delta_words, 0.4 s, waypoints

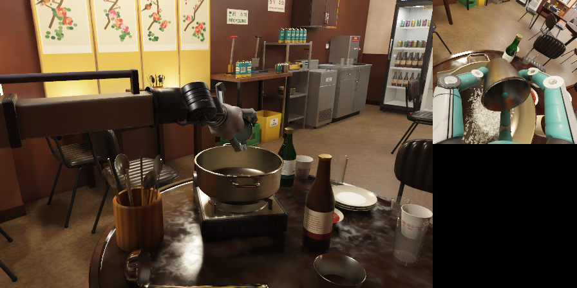R 72 248 878, 46 47 76, 82 12 -56, 54, tips 0 -39 146, 27 18 145, -28 17 145. Camera 513, 0 31 95, 100 0 0

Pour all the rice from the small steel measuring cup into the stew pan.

R right 3 down 2 near 59 tipnear 11 ccw 1 tipright 14 close 15t500532487i467479481m533480481
